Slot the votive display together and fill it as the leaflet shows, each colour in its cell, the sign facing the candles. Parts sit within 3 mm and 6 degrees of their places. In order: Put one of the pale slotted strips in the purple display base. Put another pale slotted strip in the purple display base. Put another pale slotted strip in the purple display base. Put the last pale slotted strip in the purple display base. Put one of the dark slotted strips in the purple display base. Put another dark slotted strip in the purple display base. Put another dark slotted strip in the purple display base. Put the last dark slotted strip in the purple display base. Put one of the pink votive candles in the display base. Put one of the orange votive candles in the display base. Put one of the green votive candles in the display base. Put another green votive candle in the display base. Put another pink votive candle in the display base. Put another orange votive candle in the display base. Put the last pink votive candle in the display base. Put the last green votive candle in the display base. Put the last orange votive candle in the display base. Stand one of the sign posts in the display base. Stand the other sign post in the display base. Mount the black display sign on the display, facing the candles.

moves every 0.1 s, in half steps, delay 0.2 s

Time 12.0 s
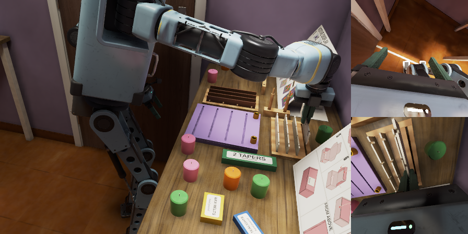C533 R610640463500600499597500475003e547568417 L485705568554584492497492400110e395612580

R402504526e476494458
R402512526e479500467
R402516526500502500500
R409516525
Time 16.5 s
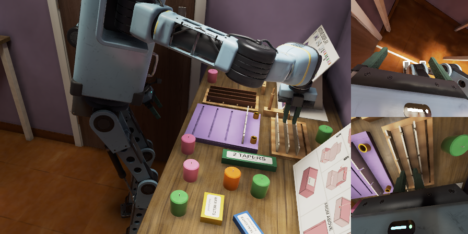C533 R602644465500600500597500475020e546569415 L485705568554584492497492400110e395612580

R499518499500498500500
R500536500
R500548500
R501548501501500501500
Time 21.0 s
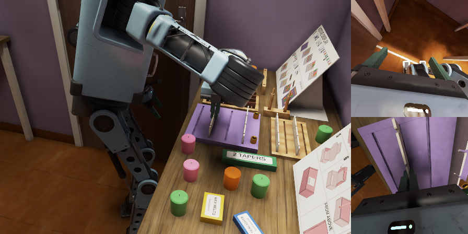C533 R539653482500600501597501474003e537577406 L485705568554584492497492400110e395612580

hold
hold
hold
R500500500
R500494500
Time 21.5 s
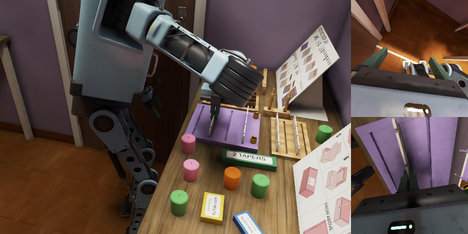C533 R539654482500600501596501474003e537577406 L485705568554584492497492400110e395612580

R500494500
R500500500
R500508497
R500510500
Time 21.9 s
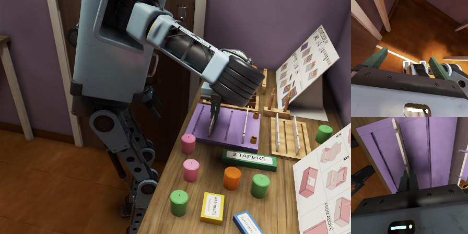C533 R539654482500600501597501474003e538577406 L485705568554584492497492400110e395612580

R500508500
hold
hold
R500504500503500500517
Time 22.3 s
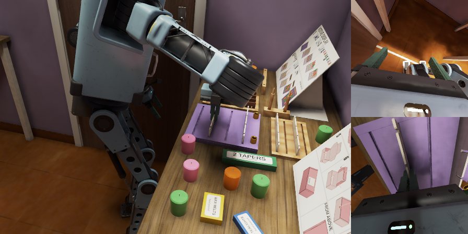C533 R539655482499600500597501474003e538578407 L485705569554584492497492400110e395612580

hold
hold
hold
R500496500
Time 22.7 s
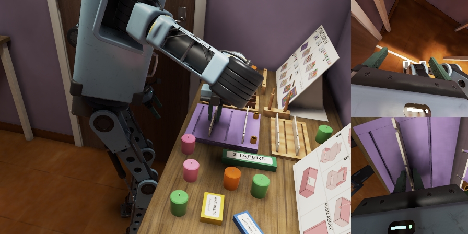C533 R539655482499600501597501474020e537578406 L485705568554584492497492400110e395612580

R500480500
R503462500
R514444497
R531438490
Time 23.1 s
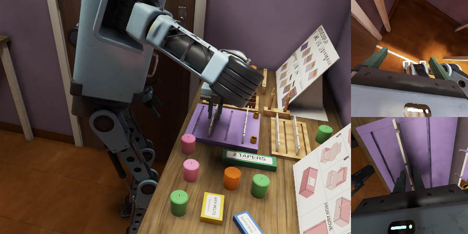C533 R540651482500600501597501474020e537576406 L485705568554584492497492400110e395612580

R559458484
R587484477
R602496472499500499500e506480500
R604498471e509482505
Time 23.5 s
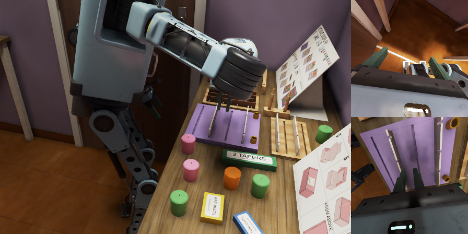C533 R551643478499600501597501474020e537570403 L485705568554584492497492400110e395612580

R601500474e510488510
R599498472500498500500
R601498471
R602498472
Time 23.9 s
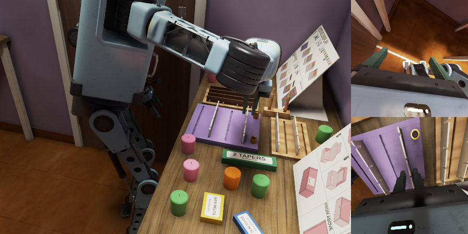C533 R573642472500600501597501475020e539567405 L485705568554584492497492400110e395612580

R602500472499500499500
R601500474
R597498475
R588500475499498499500
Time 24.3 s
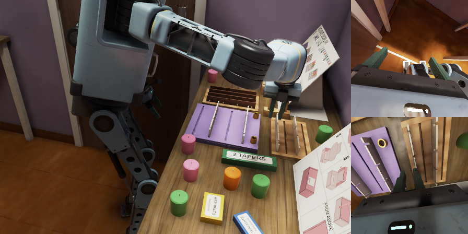C533 R593642467499600500597501475020e543568409 L485705568554584492497492400110e395612580

R563510482
R536518490
R515514495
hold
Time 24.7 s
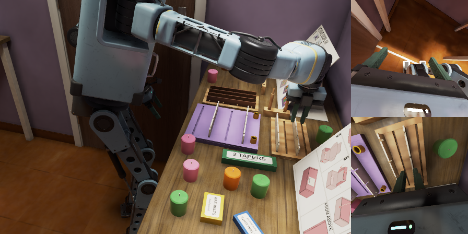C533 R609643463499600500597501476020e548569419 L485705568554584492497492400110e395612580

hold
hold
R500518500
R500534500
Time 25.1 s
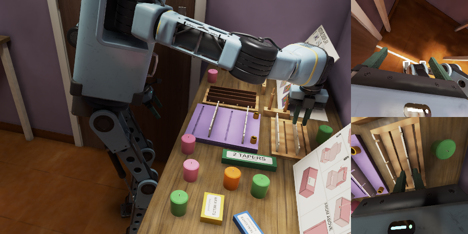C533 R610645463500600500597500476020e548570420 L485705568554584492497492400110e395612580

R500548500
R500548500
R500544500
R500532500
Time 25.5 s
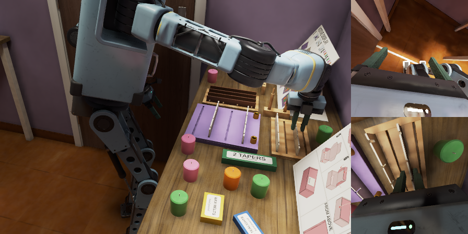C533 R610652463500600500597500476020e548573422 L485705568554584492497492400110e395612580

R500516500
hold
hold
R500500500500502500480
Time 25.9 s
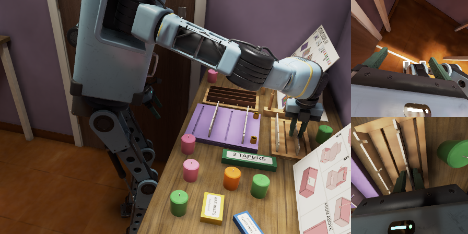C533 R610658463500600500597500476020e548576424 L485705568554584492497492400110e395612580

hold
hold
hold
R500490500
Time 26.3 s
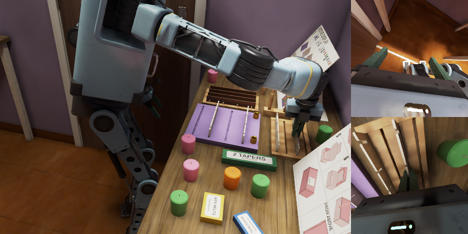C533 R610658463500600500597500475003e548576424 L485705568554584492497492400110e395612580

R500474500
R493452502
R478434507
R454434512e487460455
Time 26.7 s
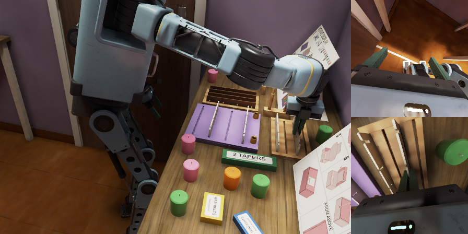C533 R609652463500600500597500475003e548574422 L485705568554584492497492400110e395612580

R424454520e478468450
R405474526e475482450
R399480529e476488456
R398480528501502501500
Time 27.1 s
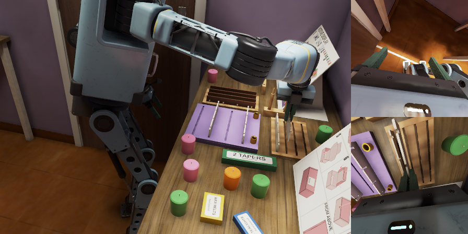C533 R598642466501600499597499475003e545568414 L485705568554584492497492400110e395612580

R401478528
R399492526
R399508526499500501500
R405524526
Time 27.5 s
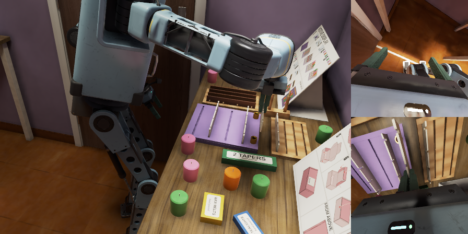C533 R574638473501600500597499474003e539566404 L485705568554584492497492400110e395612580

R412538525499502501500
R433542520
R459540511e500516506
R483528506
